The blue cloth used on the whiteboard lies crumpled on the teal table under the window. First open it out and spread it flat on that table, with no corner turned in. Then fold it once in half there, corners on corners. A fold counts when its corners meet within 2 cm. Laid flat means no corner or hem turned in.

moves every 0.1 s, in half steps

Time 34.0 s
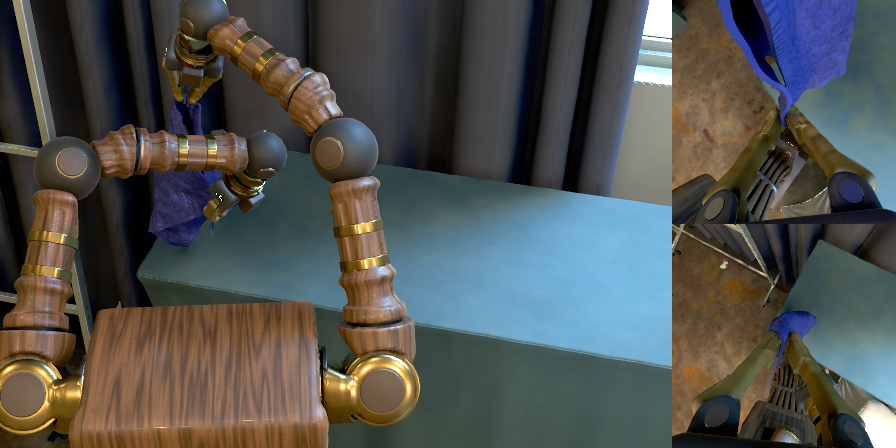C539 R435731621476588541597524506002e499708545 L442781606457582539567500574002e399722555

R537498490499468486500 L463494468500582500500e378494495
R540500490499468486500 L462494466498584499500e371502491
R542500489499466486500 L463490468497586501500e367514490
R545502484500466484500 L463490471495586502500e368526488
R550504475500464484500 L466484475492586502500e373538486
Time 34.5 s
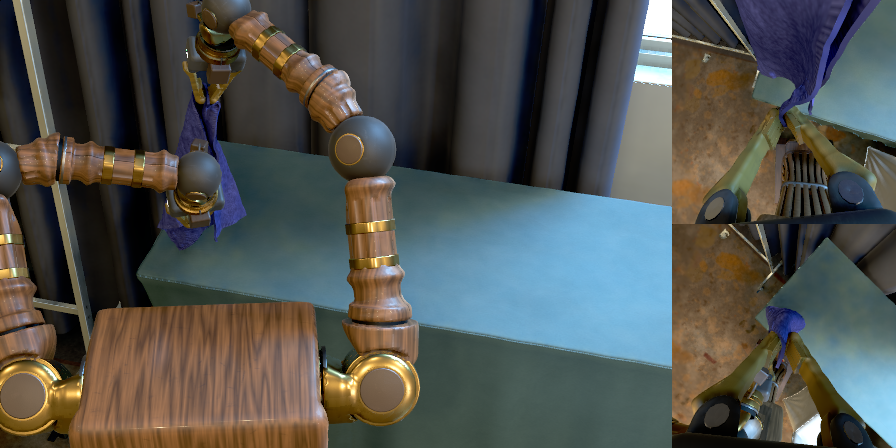C539 R443731620476591535595514529002e505708547 L434780601487582555598501522002e372720550

R556506464500462484500 L466480479489584503500e382548486
R562508456500460484500 L467474485486584504500e395554489
R567508452499458481500 L467470489483584507500e411558493
R569510448499458481500 L468468492483584507500e427558497
R570512447499458481500 L468466492482584508500e444556502
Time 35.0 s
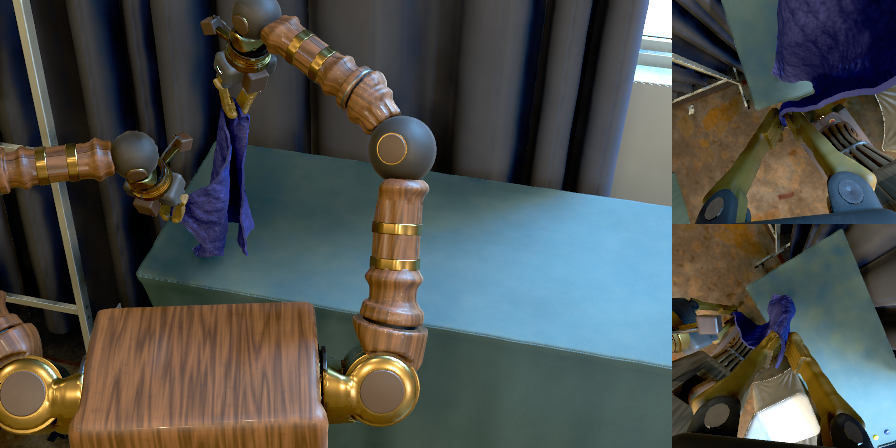C539 R456733611478593528583503555002e519707544 L427774598515588545593503462001e350729545

R570514447499458481500 L473464492484584509500e463550510
R568516446499458481500e555520512 L475462491485586510500e483542518
R564524444499458481500 L482458495491586513500e503530524
R563532443499458481500 L490454497496584516500e522518530
R560538439497456480500 L498448499500584521500e537508536
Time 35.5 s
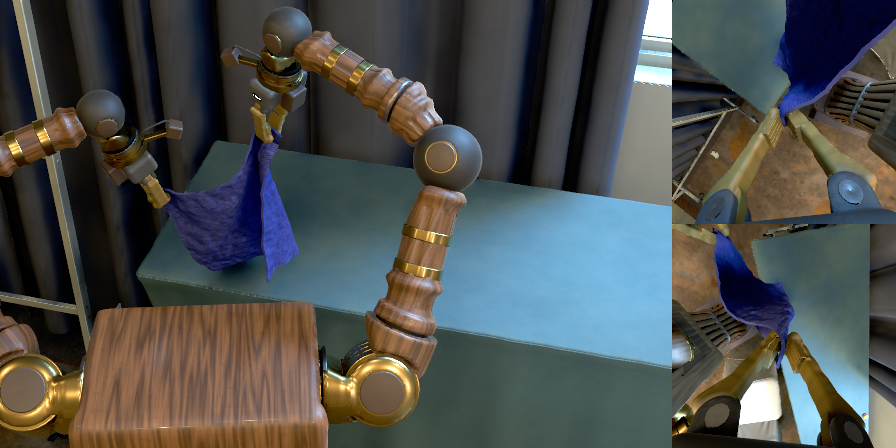C539 R470738601483596522563493578002e534709541 L423766598528593523555505416001e344735545

R558544438497456480500 L504444500504584522500
R557546437497456480500 L508444502506584522500
R554548438498458483500 L511444501506582522500
R551544443498460483500 L511448501507576520500
R545538451499466486500 L509452500507566517500e560494532
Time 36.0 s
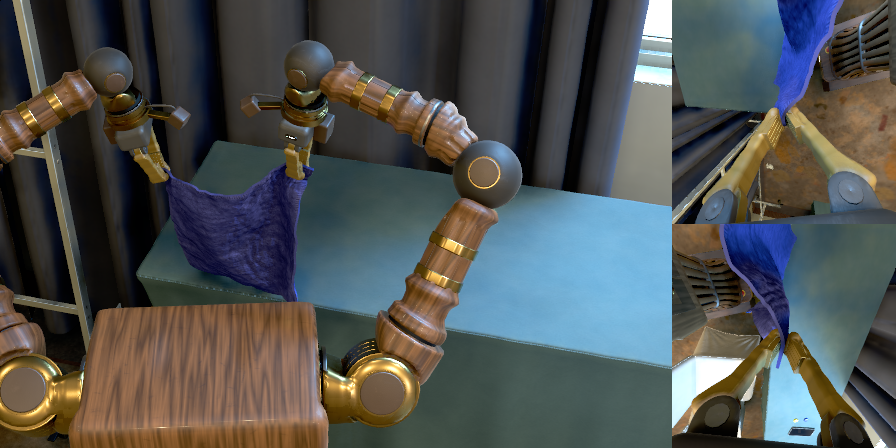C539 R481748589490598517535487593002e548713537 L424755599523597512499512401001e354731550

R533528461498474487500 L506464501506552515500e550496525
R521518473498482492500 L504476500504536509500e540496519
R511510483498488495500
hold
hold
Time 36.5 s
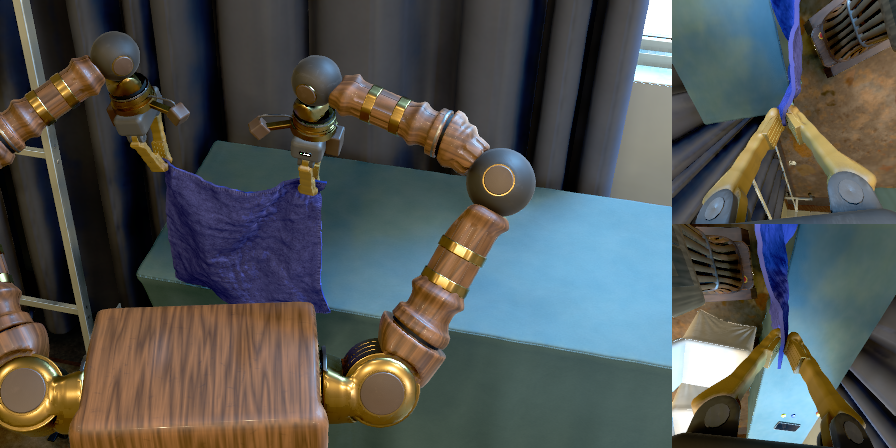C539 R485751585493599515524487596002e552715536 L425751599520597509478514403001e359729551

hold
hold
L500498496
R500498496502500501500
L500498496500502500500
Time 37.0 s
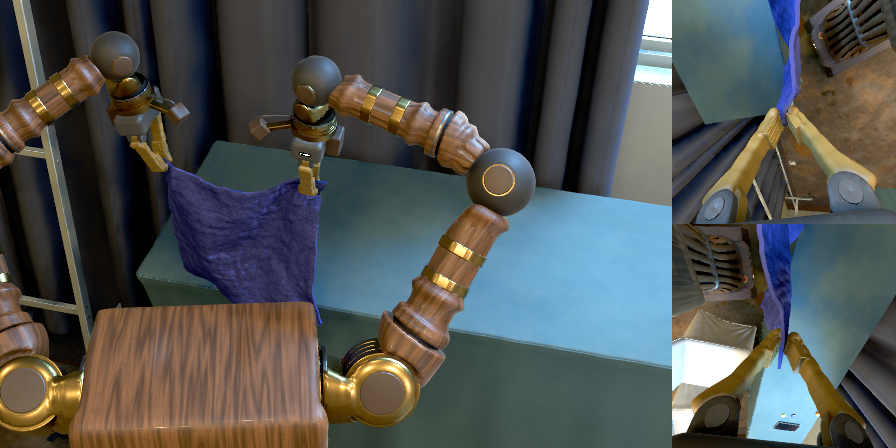C539 R485751585493599516524486596002e552715536 L425751599520597510478514403001e359729551

hold
hold
R497498496
hold
hold
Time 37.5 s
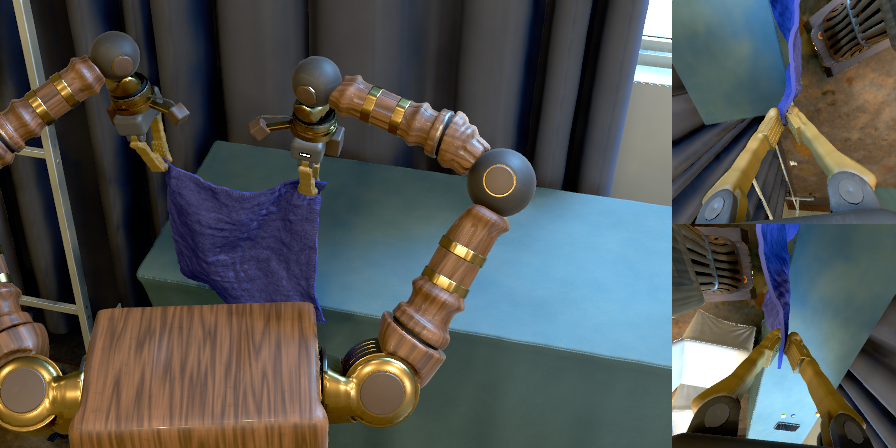C539 R485751585493598516524486596002e552715536 L425751599520597509477514404001e359729551

hold
hold
hold
hold
hold
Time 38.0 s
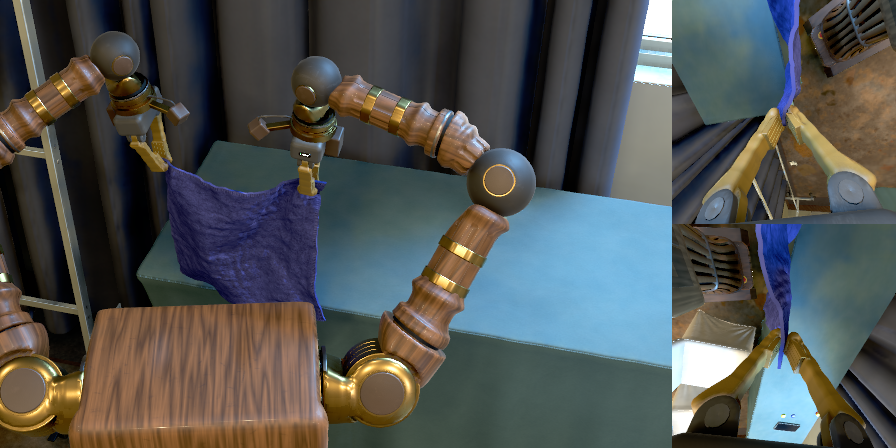C539 R485751585493598516524486596002e552715536 L425751599520597509477514404001e359729551

hold
hold
hold
hold
hold
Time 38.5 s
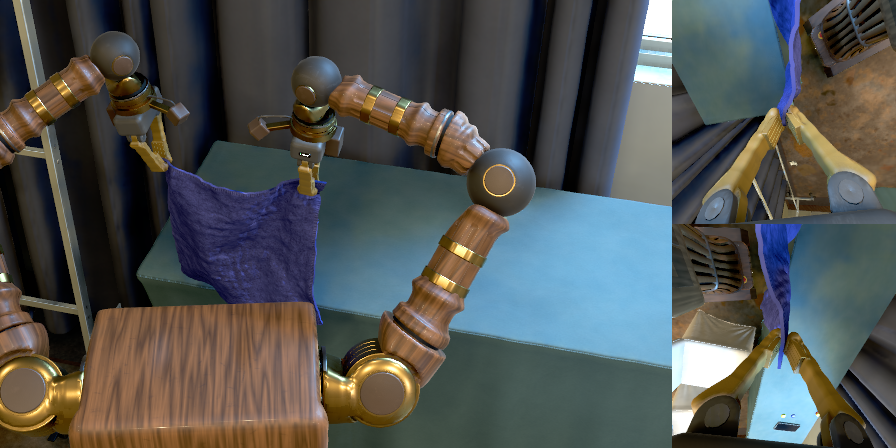C539 R485751585493598516524486596002e552715536 L425751599520597509477514404001e359729551

hold
R500498496
R499500490 L498498492499500502500
R498500483497500501500 L492500485
R493500471496500503500 L486502472497500505500e499498497
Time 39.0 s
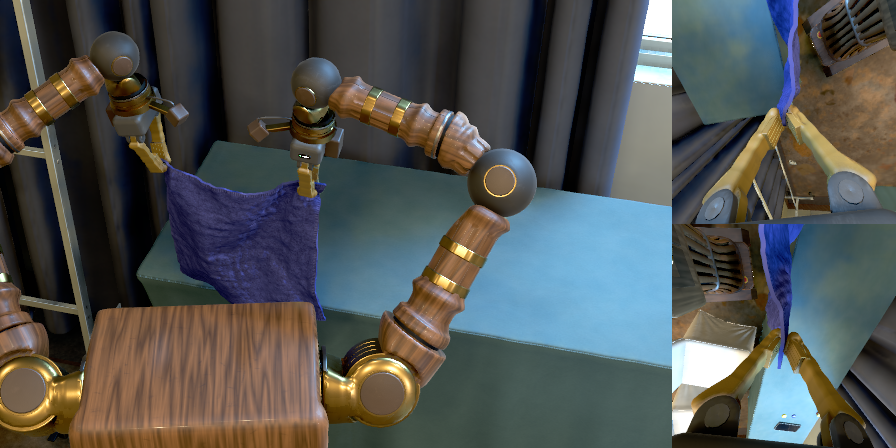C539 R485751583493599515524487596002e553715536 L424751598520598509477513404001e359729551

R488502459494500503500 L480504462496500507500e492492489
R484510453494500503500 L477510454495500509500e488494489
R483520452494498503500 L476518453495500509500
R486538463495498502500 L478536465496500507500
R491558479 L483554482499500506500
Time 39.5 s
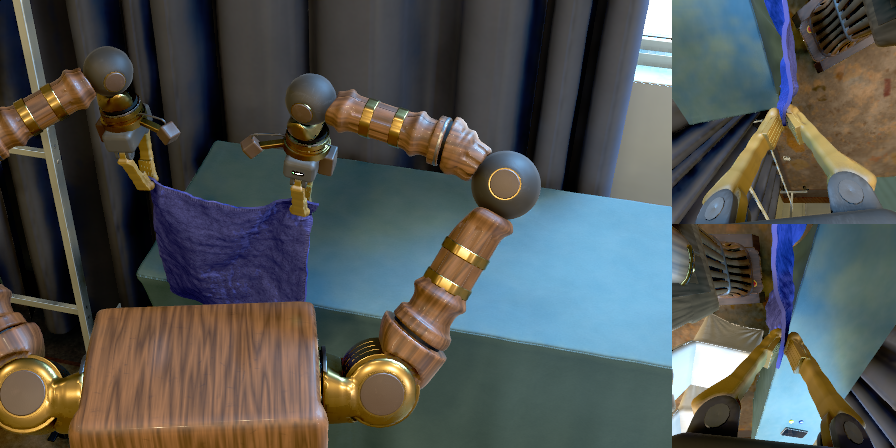C539 R482754576491599512524490597002e554715534 L420754591515599507477510403001e353727547

R498580499499500497500 L490574501502500505500
R503596515503500495500 L495590518504500505500
R506606526506500494500 L500598530507500504500e498548533
R507608533506500494500 L503602536509500505500e502552538
R510606544507500495500 L507600547510500503500e511554542
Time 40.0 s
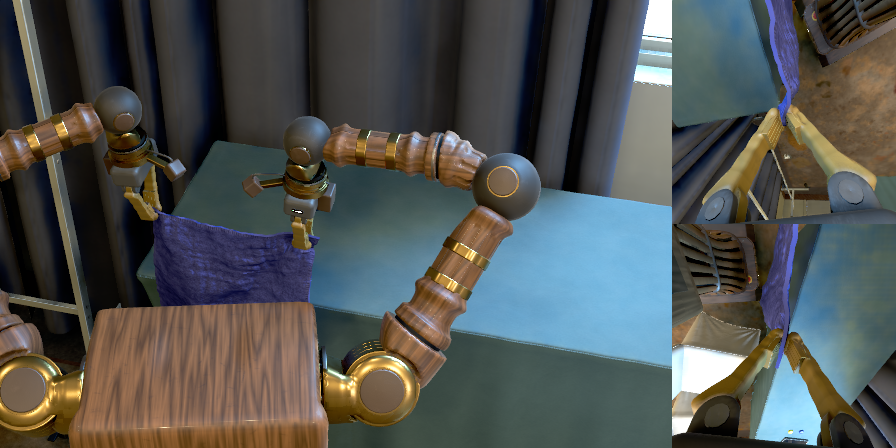C539 R482776580495599514524488596002e555719539 L419774596511599510477513404001e350733549

R513600555508500493500 L512600559510500503500e522554548
R518596569508500493500 L516598575511500501500
R521592579510500494500 L521596587511500501500
R523590588510500494500 L524594595512500499500
R526586591510500494500 L526592598512500499500
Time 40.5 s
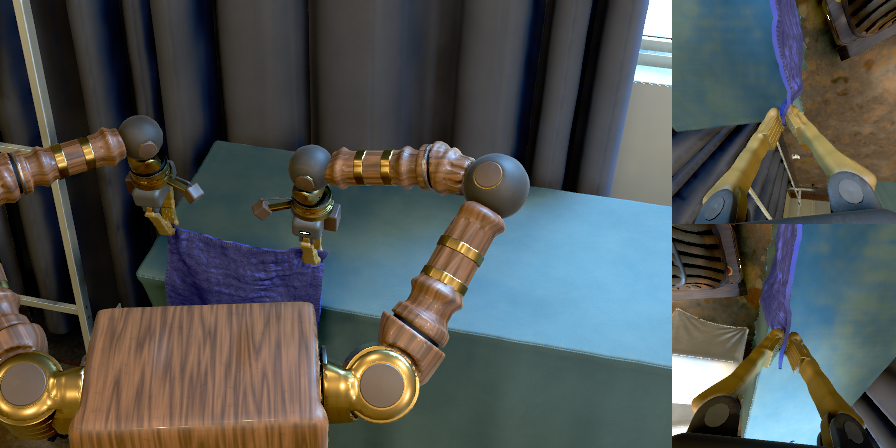C539 R486797596500598519523482595002e553725548 L423795613510598517477519404001e354742557

R526580596510500494500 L527588601514500499500e561564556
R525572600512500495500 L527580606519498499500e566566554
R529560607509500496500 L528564608524498497500e566560547
R530546612509502496500 L528548613529498497500e568556542
R532532617 L530530616534500496500
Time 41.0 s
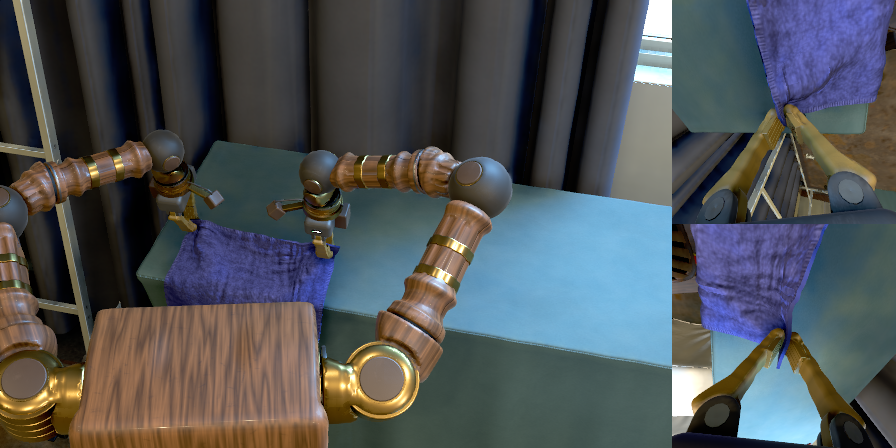C539 R492810618503597524523476594002e549733558 L428810636510595530478532408001e365752566

R533522620507502495500 L531520619540500494500
R534516623507500495500 L530514621542500493500
R534514623507500495500 L530510621543498492500e575556529
R531512619509500496500 L529508615541498492500e579564527
R530510612512500495500 L528506608538500493500
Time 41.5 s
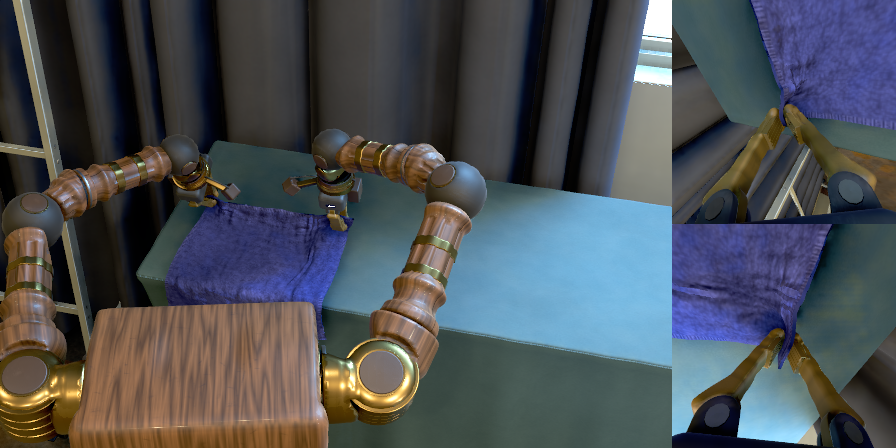C539 R498815643506596527523472593002e541741567 L435814661514583554480556420001e377759571

R527508597514500496500 L525506593533500493500
R523504580515500497500 L520504577528500495500
R517502557514500496500 L513500552521498495500
R510500537513500498500 L508496532515498497500
R505498516 L502496513
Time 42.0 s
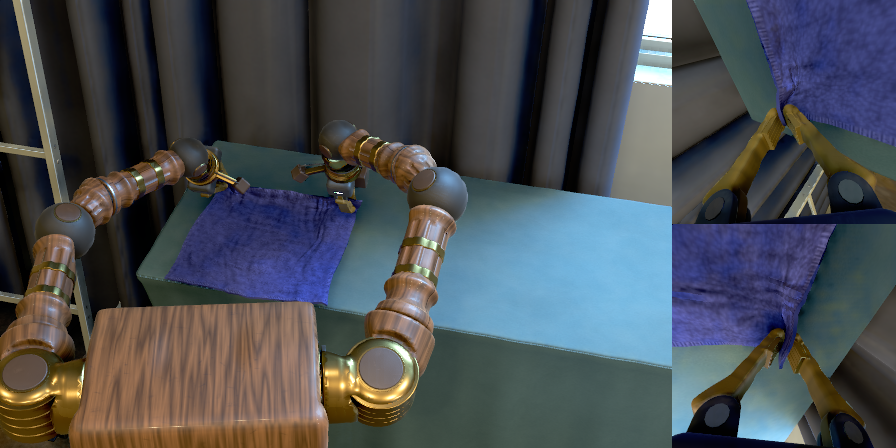C539 R502816658509593535522464591002e535747572 L438815676516573566482568429001e388765573

hold
hold
hold
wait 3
R502498496 L500494491
hold
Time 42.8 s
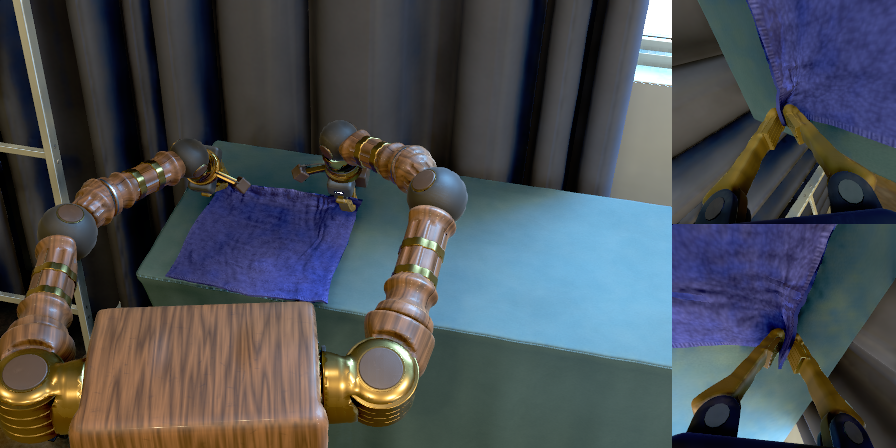C539 R502816659509593536522463590002e535747572 L438815677516572567483569430001e389766573

R500498496
hold
hold
hold
R504500505498500499500 L500500500505502498500
R507504513496500500500 L502502508511502497500
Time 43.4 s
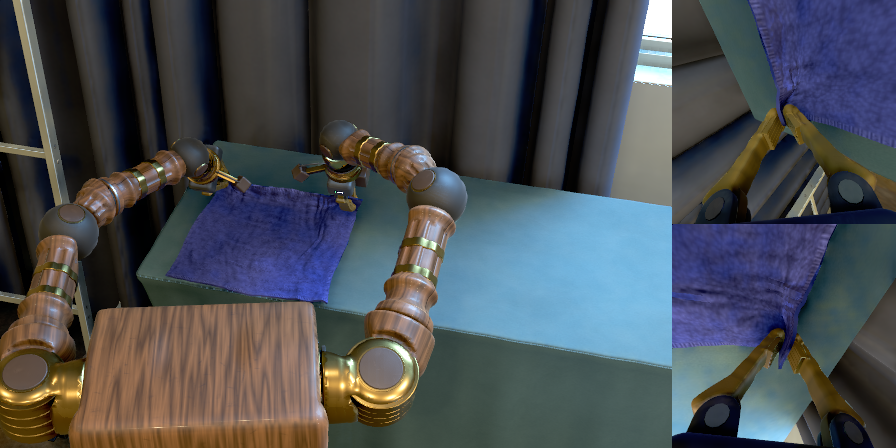C539 R502816659509593536522463590002e535748572 L438815677517572568483570430001e389766573

R509506521493500501500 L503506515516500495500
R509506521492500502500 L505506516518500496500
L502502508
R504498502497500501540 L501494498507500499540
R502490496500500500540 L501480489503500499540
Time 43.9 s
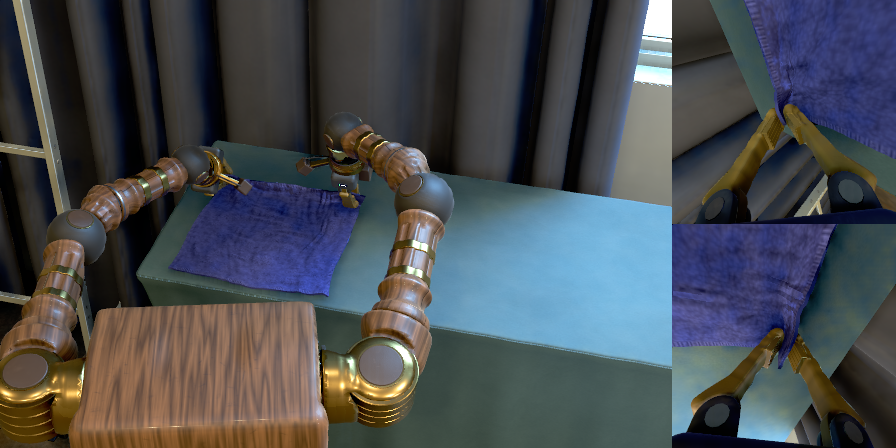C539 R503818663508595531522468592008e530752575 L439816682518565574484576437007e392769573

R501482494500500500537 L499466486503500499539
R501478494 L499460486
R499474493 L497460485
R499466488 L498458483500500500500
R500458484 L495454479e512504502
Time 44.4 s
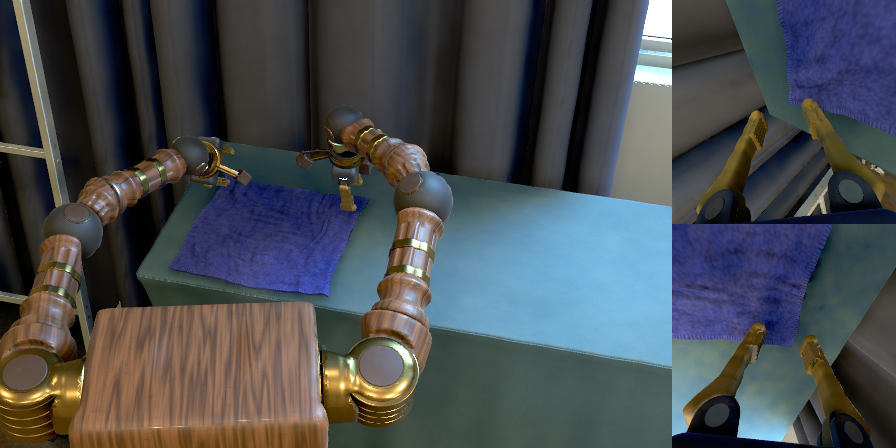C539 R503813663507595531522468592045e530751574 L439810682519564574484576437046e391765573

R497458476 L495458472
R494462469500500500487 L492468464499500502487
R488466450 L489474444495500502500
R483466430496502500500 L486480424486500504500
R476476405490502501500 L484490398474500506500
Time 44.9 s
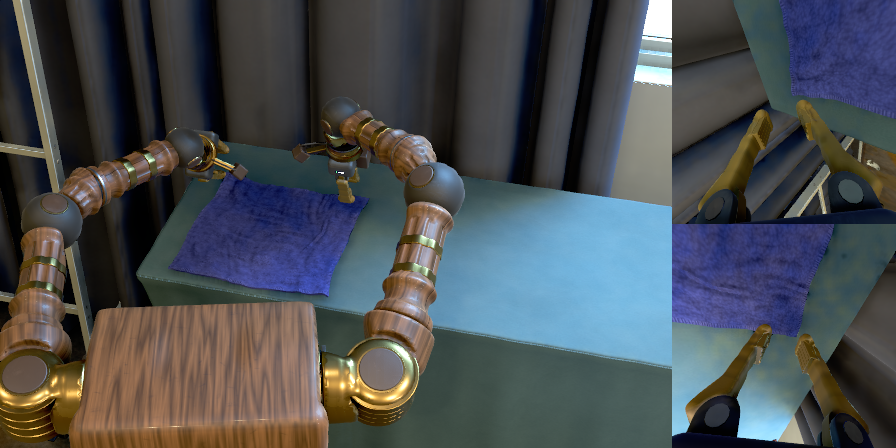C539 R502806657507595531522469592032e534744570 L438803675518567572484575435033e382759572

R471490389485500503500 L482502381461500509500e468480492
R470506379481500506500 L481512371452500513500e478490495
R468512374479500505500 L482518365447500514500
R465516372479500505500 L484520362447500514500
R465516372479500505500 L482520361445500513500
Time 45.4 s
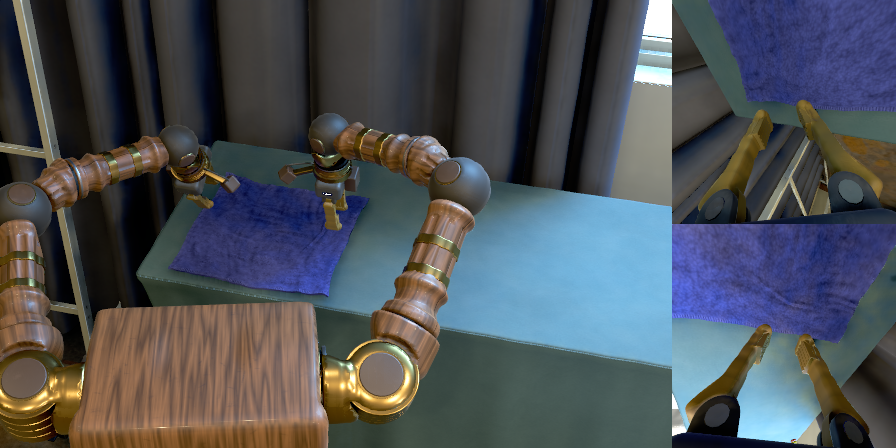C539 R495806633505598520523480595032e543737564 L434805650512587549479550416033e373752568

R466518370478500506500 L482520361444500515500e500502500
R466516373478500506500 L482520361444500515500e503510504
R466516377478500506500 L484518366445500513500e505518507
R471514386479500505500 L485516376450500512500
R474512409482500504500 L488512400459500509500
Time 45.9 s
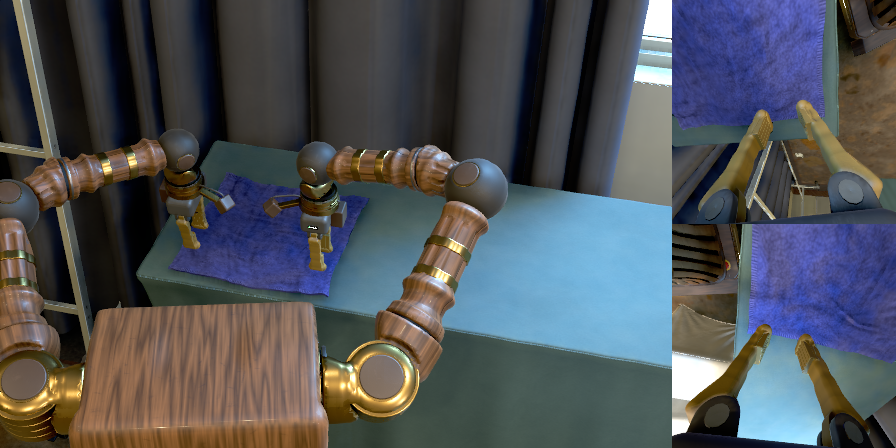C539 R488810608501600506524494597032e548735560 L431809623503599514477514404033e369750566

R482510433487500502500 L492510427469500506500
R490506460 L494504456482500504500
hold
hold
L500500496
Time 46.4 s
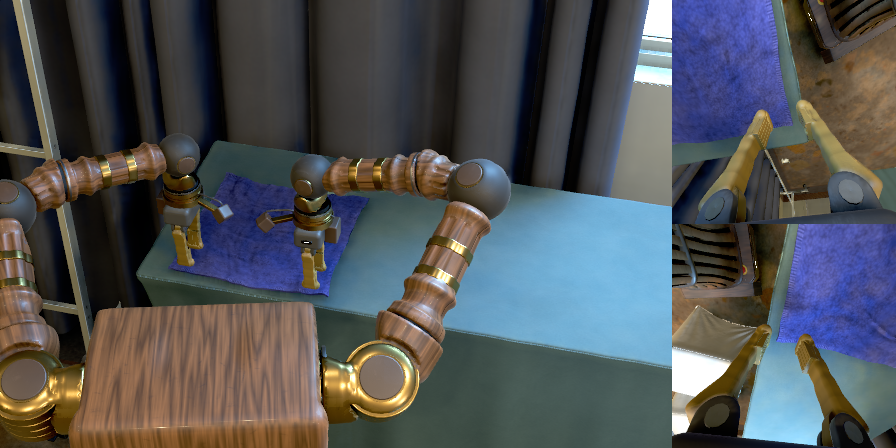C539 R486811600500600500524500597032e549735559 L430810614500600501476501403033e369749566

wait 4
L500500496
hold
hold
hold
R499498497500500500497 L499500497500500500497
R498500499 L501504498
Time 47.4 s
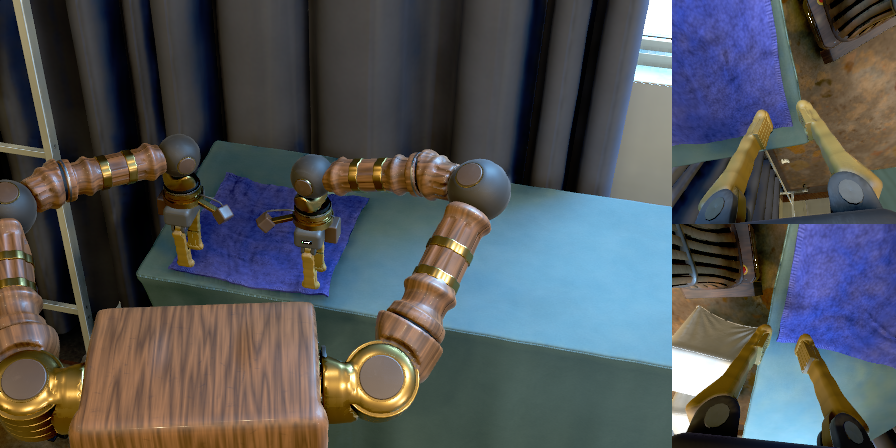C539 R486811600500600500524500597029e549735559 L430811614500600500476500403031e369750566

R496504503500502500500 L502508501499500502500
R495506504 L503510504
R496508507 L503510504
R496508507 L503510504
R494510506 L503508504
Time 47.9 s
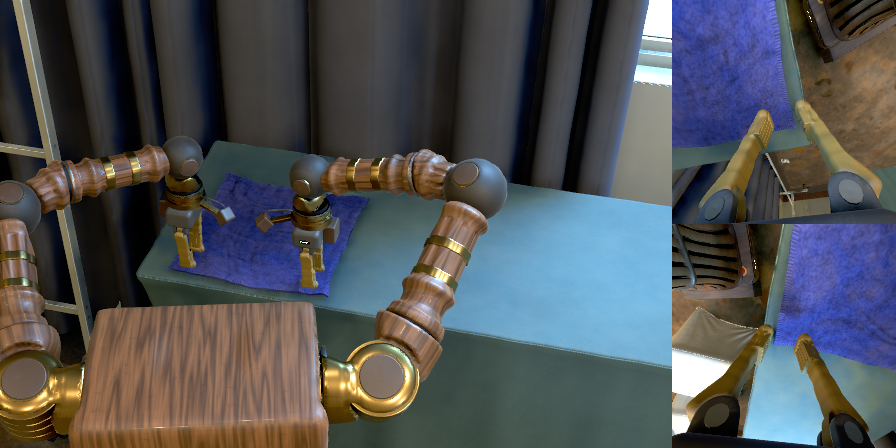C539 R485812601500600500524500597029e548736560 L430813615500600500476500403030e370751567

R494510506 L503508504
R494510506 L502508505
R496508507500500500500 L502510505
R497508505 L503510504
R497510505 L501508503
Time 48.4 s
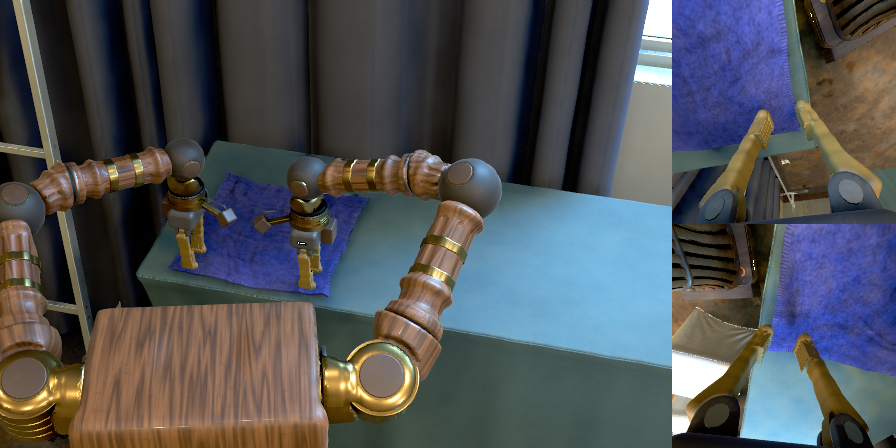C539 R484815603500600500524500597029e546737562 L431815617500600500476500403030e371752568

R495510504 L501508503500502500500
R494510506 L503508504
R495510504 L503510504
R496510503 L502512501
R498510499 L499512497
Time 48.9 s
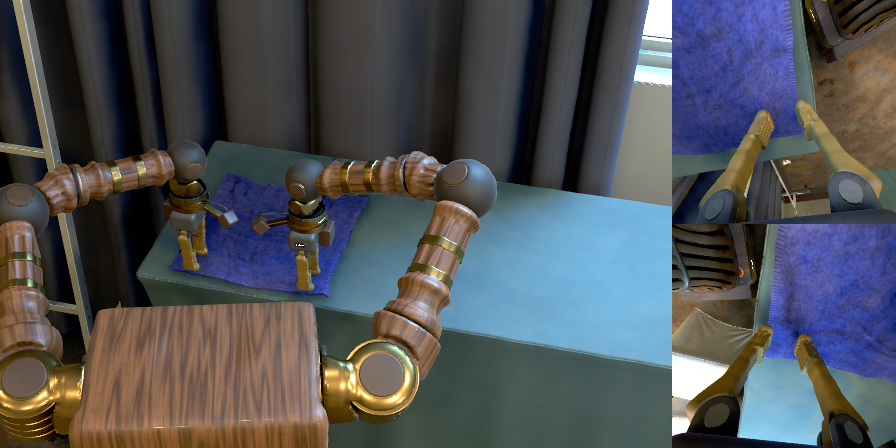C539 R483817605500600500524500597029e544738563 L431817618499600500475500403030e373753568

R499512497 L500514496
R502512496 L500512496e511528508
R502514496 L499512497
R499512497 L499512497
R499512497 L499514497
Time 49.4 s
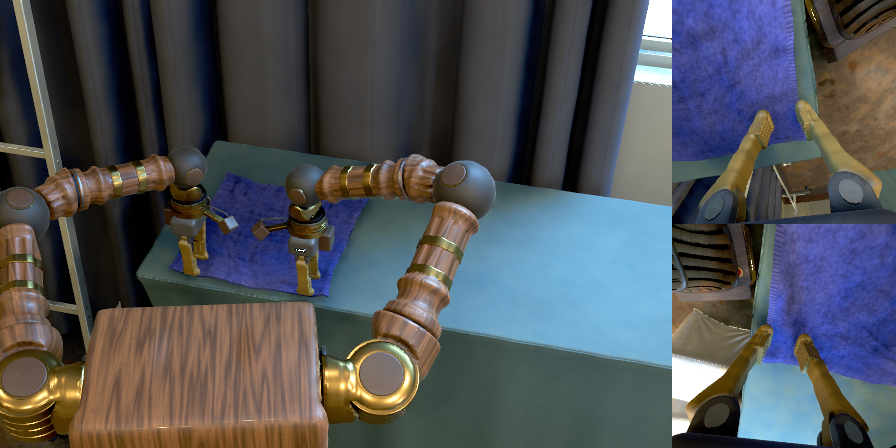C539 R483820605500600500524500597029e544739564 L431820618500600500475500403030e372755569

R499512497 L500514496
R500500496 L500498496
hold
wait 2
R499500497
hold
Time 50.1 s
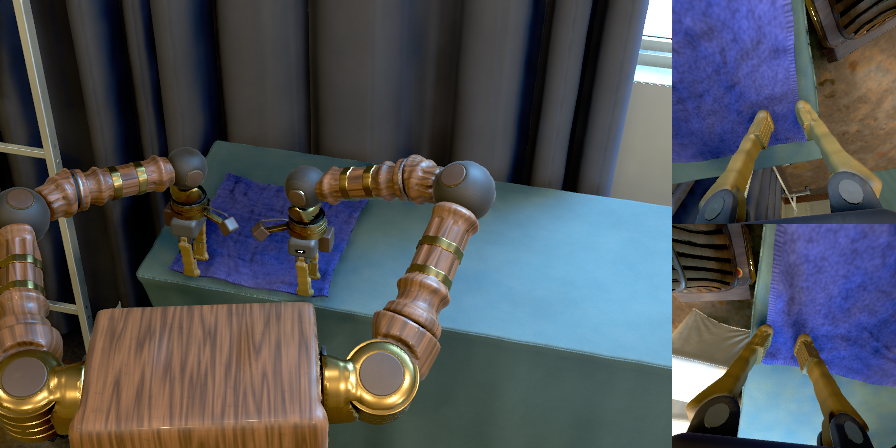C539 R483820605500600500524500597029e544739564 L431821618500600500475500403030e372755569

hold
R499502497 L499504497
R499508497 L499508497
L499510497
R499508497
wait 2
R501508498
R500508500500500500495 L501508498500500500495
R501508503 L501508503
R502508505500500500490 L502508505500500500490
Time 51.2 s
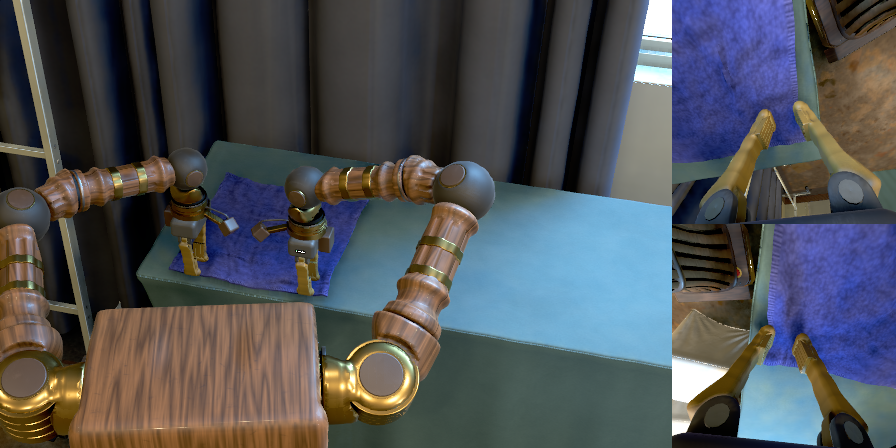C539 R483821605500600500524500597025e544739564 L431821618500600500475500403025e373755569

R502508508 L502508508
R505506507498500499491 L502506508500500500492
R504506509 L502506508
R503506506500500500495 L502504505500500500495
R503506506
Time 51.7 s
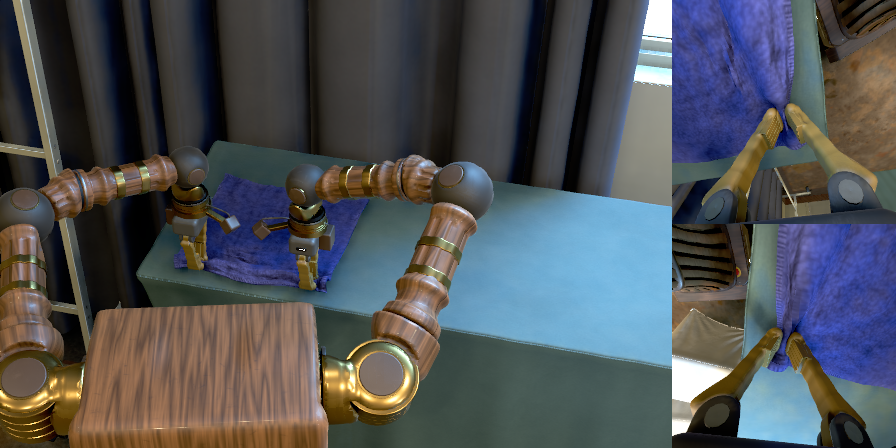C539 R484821607500600500524500597004e544740565 L432821620500600500476500403004e374756569

R503502504 L501502503
R503494506 L502494505
R506484510 L503482511
R508462518500500500490 L506460519
R511440526 L509438525505500498500
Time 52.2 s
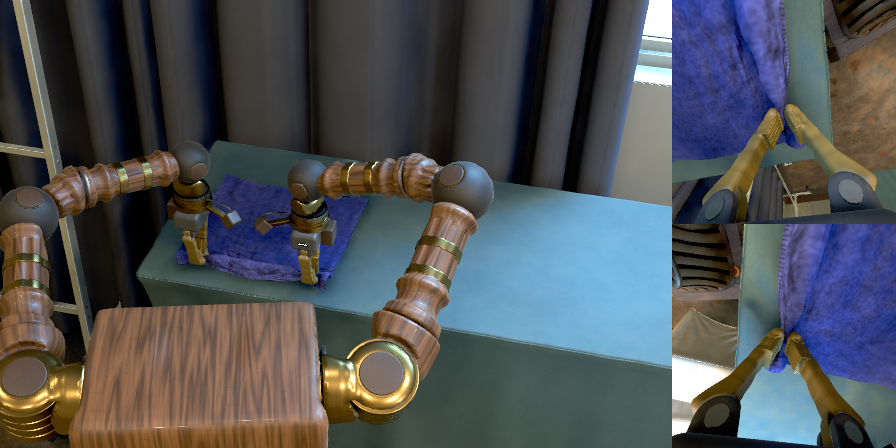C539 R484819609500600500524500597003e544740565 L432819622500600500475500403003e376755570

R516422543505500498500 L514422542513500498500e547490505
R519414558511500497500 L520414556521500495500e550492504
R523418571518500496500 L523418571532500492500
R525428580522500494500 L526428578540500490500
R527448581524500493500 L525448580544500490500
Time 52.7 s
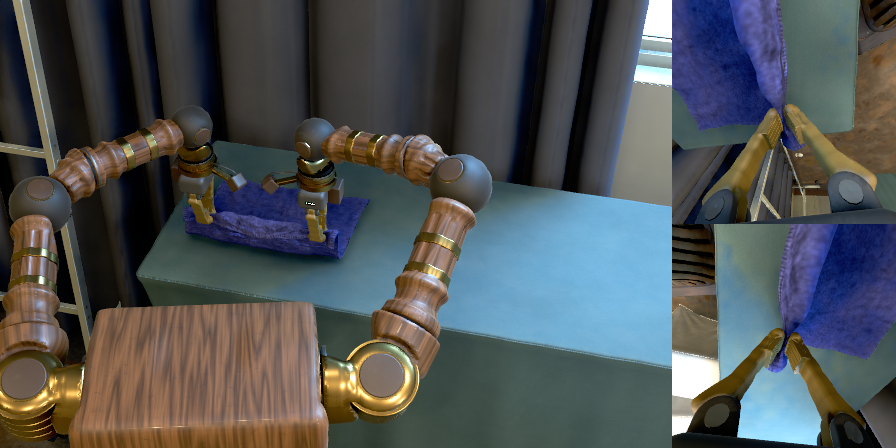C539 R488803622502600508524492597003e542735563 L436803635503599515476515404003e382749569

R525472580526500494500 L524470577545500488500
R526494578526500494500 L525492575545500488500
R525512575526500494500 L524510574545500488500
R526532573523500494500 L524530574542500489500e523552517
R526550573522500494500 L523548571537500490500
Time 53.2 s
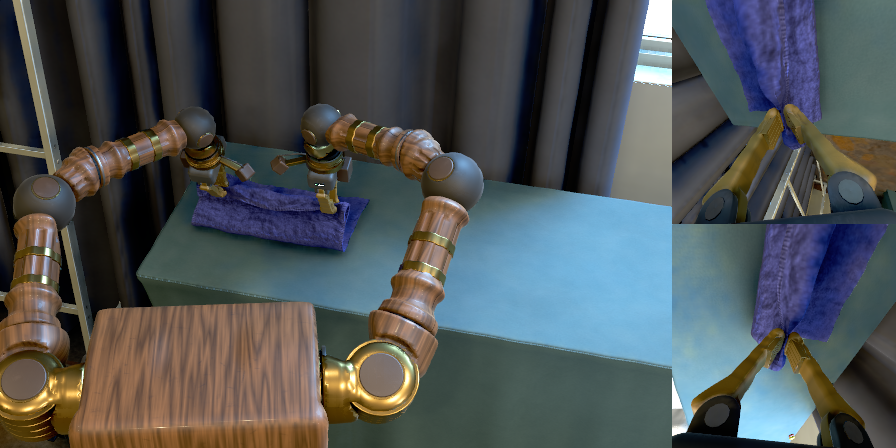C539 R493802639506597525523475594003e539736565 L441801652511589544478545414003e383750569

R525560572519500494500 L522560569534500491500
R523564567516500495500 L520564563530500491500
R517554552514500496500 L517552548524500493500
R512540536510500499500 L511540533518500496500
R508520518507500499500 L508522515
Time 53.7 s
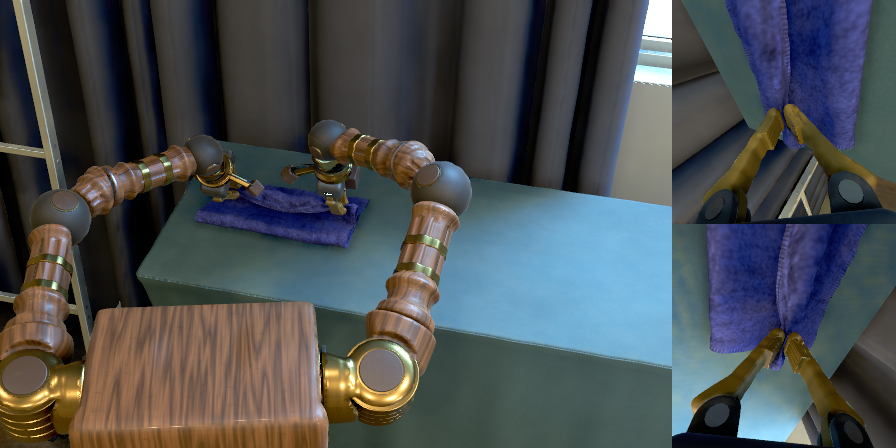C539 R497813652509594534523465591003e536744570 L445813665515579560481562424003e388759572

hold
R503502499
hold
hold
R500498496
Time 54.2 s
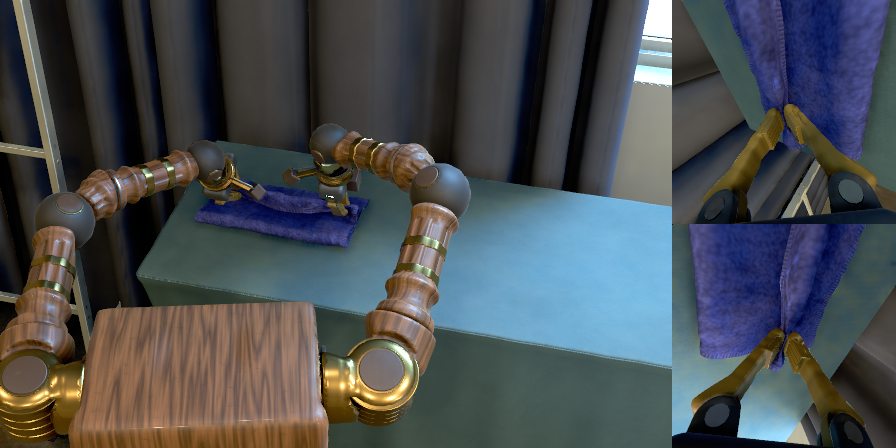C539 R498815654509593536523463590003e536745570 L446814666515577562481563425003e389760572

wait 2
R502500501 L499500497
R503502506 L501502503
R504506514 L503506511
R506508519 L503508515
R507508520 L501508514
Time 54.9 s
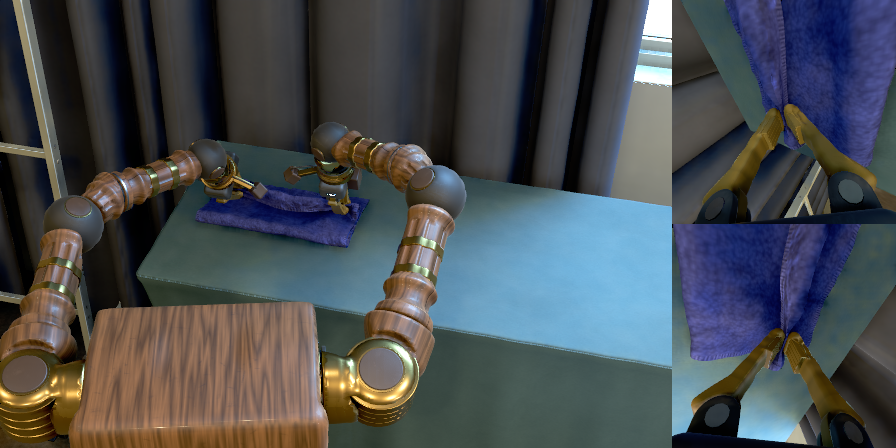C539 R498816657509593535523464590003e534746572 L446816669515578561481563425003e392762573

R506506515 L501504510503500499500
R504504509 L501502503
R503500506503500499529 L502498501503500499529
R505490512505500498500 L503486504508500498500
R507482520508500498500 L505474512516500495500
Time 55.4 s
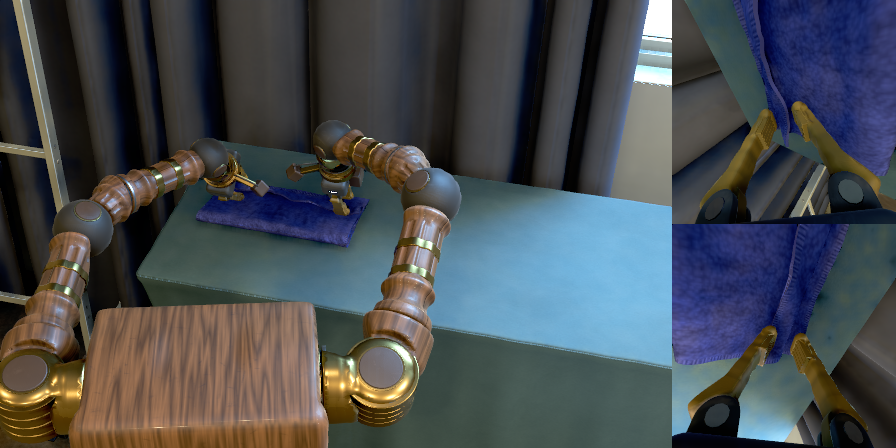C539 R499816660509593537522462590029e533748573 L447816672516576563482565427031e395764573

R511482535514500496500 L507472529529500493500
R515488549519500494500 L509480541537500490500
R515506549519500494500 L510500540537500490500e537560504
R513518539516500495500 L510516528533500493500
R508518523 L508518511523500494500
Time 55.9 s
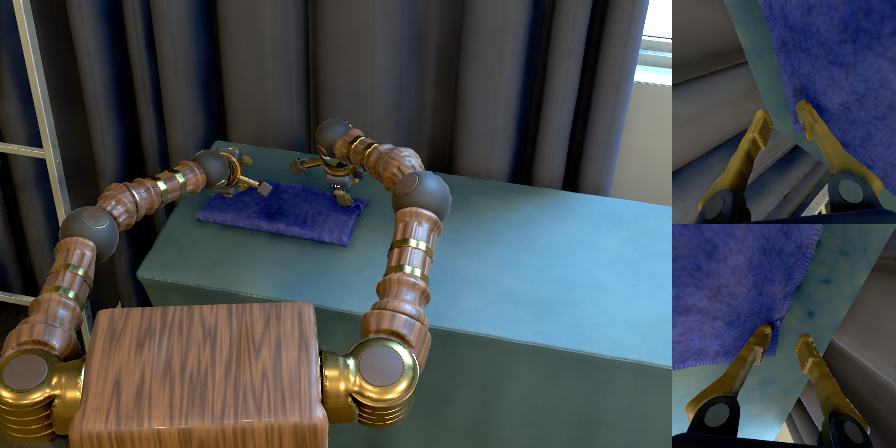C539 R502817670512588547521452585032e529751574 L449815682519559579486581443032e397767573

R506506510 L504508497515502497500
R503480499 L501476489
R501456494 L497454485
R497444485 L495444479
R494444474 L493446471
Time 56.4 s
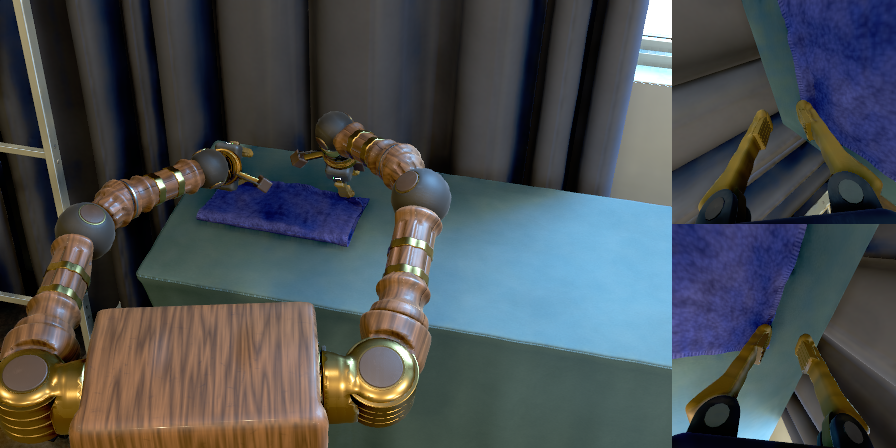C539 R502812671512587548521451585032e529750574 L449810682521554581486584447032e396765573

R489440462 L489446462495500502500
R484432450 L483436452489498503500
R473420440 L473426440481498506500e471464491
R466420436 L465426434474500506500
R468436446500500500500 L466440441474502506500
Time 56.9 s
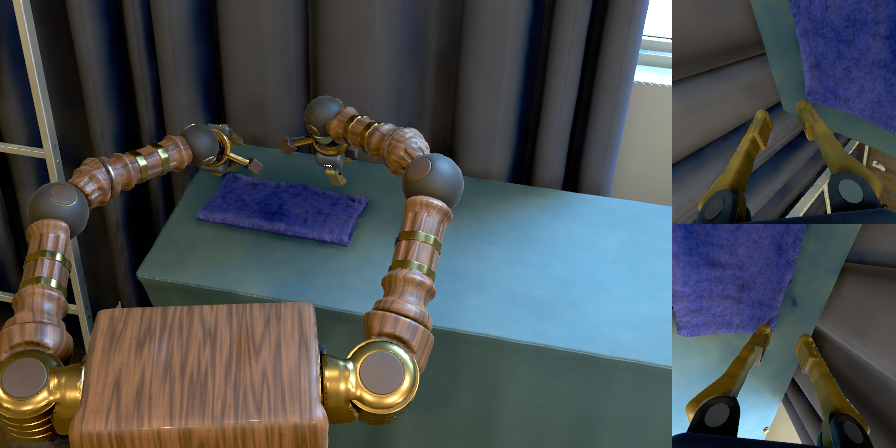C539 R498798662512587548521450584032e533739569 L445797674518562576485579440032e387754571

R475454457 L476456453477502506500
R486474475 L486474467
R494488485
hold
L499498493
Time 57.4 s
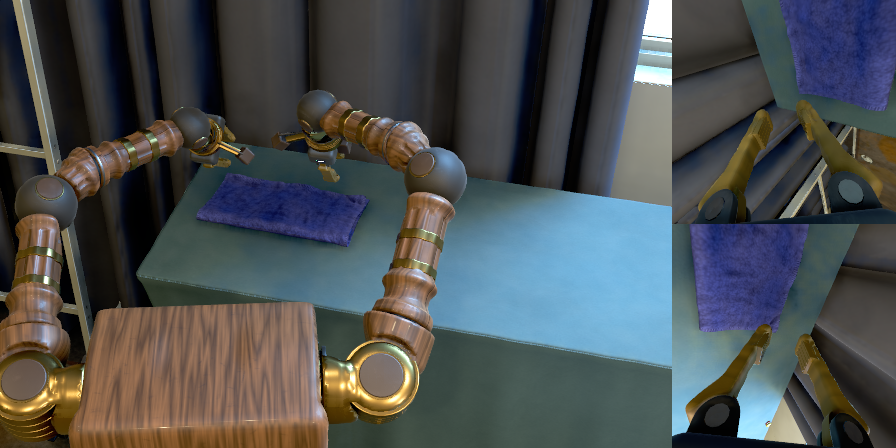C539 R495792657512587548521450584032e533735566 L442791669518570569483572432032e384749569

hold
hold
R507512499502506501468
R514528503503512499500
R525552509503520499500
R532570513503526499500
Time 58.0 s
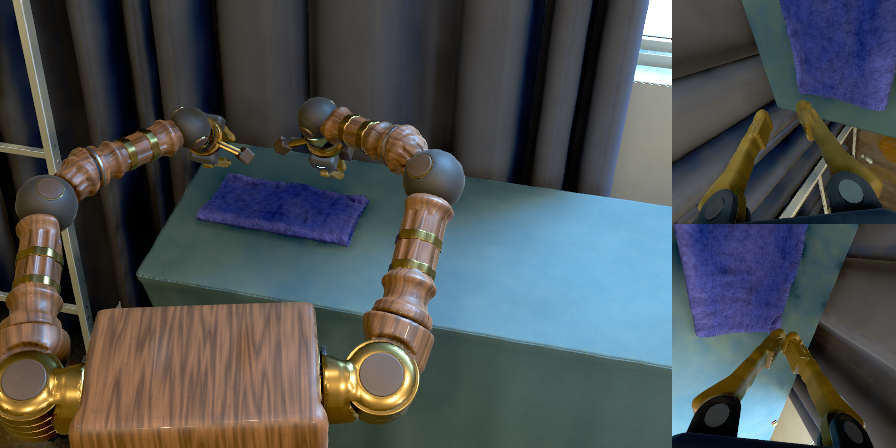C539 R496796658515586548526450583000e533736567 L442791669517570569483572432032e384749569

R539582516504530497500
R541584517504530497500
R540578519504524497500
R536568517503518499500
R533554518
